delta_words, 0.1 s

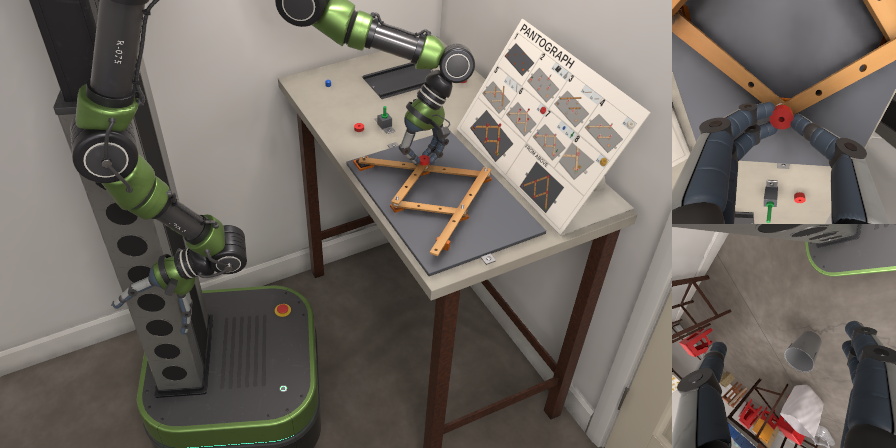R -429 1151 961, -52 85 -14, 85 52 -1, 126, tips 0 -75 146, 12 74 147, -12 74 147. L 157 1017 1289, 1 100 0, -92 1 -39, 14, tips 0 15 144, 12 -18 146, -12 -14 145. Base. Camera 1869, -3 69 73, 100 4 0

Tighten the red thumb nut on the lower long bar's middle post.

R right 0 tipaway 0 L right 0 cw 20 tipleft 1 close 14t500475488i500522491m500517493 B500500500
